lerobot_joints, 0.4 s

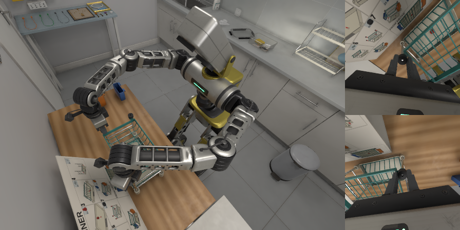R joints 104 13 -99 51 -75 95 -144, 576 -114 219, -1 0 -100, 2 -100 0, 24. L joints 105 19 -99 54 -76 94 157, 576 155 218, 0 0 -100, -84 -53 0, 23. Torso joints 377. Base. Camera 590 359 852, -41 -45 -79, -80 60 7
{"right_j1.pos": 104.4, "right_j2.pos": 13.1, "right_j3.pos": -99.4, "right_j4.pos": 50.6, "right_j5.pos": -75.2, "right_j6.pos": 94.6, "right_j7.pos": -144.2, "right_grip.pos": 22, "left_j1.pos": 104.6, "left_j2.pos": 19.2, "left_j3.pos": -99.4, "left_j4.pos": 54.3, "left_j5.pos": -76.2, "left_j6.pos": 94.4, "left_j7.pos": 156.9, "left_grip.pos": 21, "t1.pos": 377.1, "forward.pos": 0.0, "left.pos": 0.0, "turn_left.pos": 0.0}

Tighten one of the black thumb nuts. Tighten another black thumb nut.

{"right_j1.pos": 104.5, "right_j2.pos": 13.1, "right_j3.pos": -99.6, "right_j4.pos": 50.7, "right_j5.pos": -75.0, "right_j6.pos": 94.5, "right_j7.pos": -137.5, "right_grip.pos": 0, "left_j1.pos": 104.5, "left_j2.pos": 19.5, "left_j3.pos": -99.0, "left_j4.pos": 54.8, "left_j5.pos": -76.5, "left_j6.pos": 94.5, "left_j7.pos": 150.4, "left_grip.pos": 0, "t1.pos": 377.1, "forward.pos": 0.0, "left.pos": 0.0, "turn_left.pos": 0.0}
